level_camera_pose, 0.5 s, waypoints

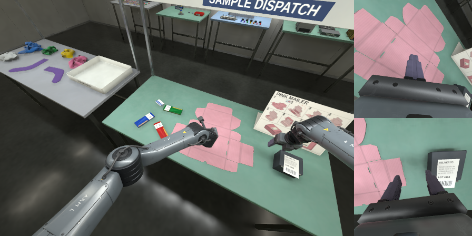R 557 682 333, 10 98 19, 93 -2 -37, 62. L 187 676 425, 24 74 62, 94 -33 4, 0. Base. Head 8 52. Camera 851, 0 79 61, 100 0 0
R639670333510598519593498463062 L547669356524574562594467504000 B500500500 E500500

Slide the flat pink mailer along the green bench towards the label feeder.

R639694333510598519593498463062 L547692356524574562594467503000
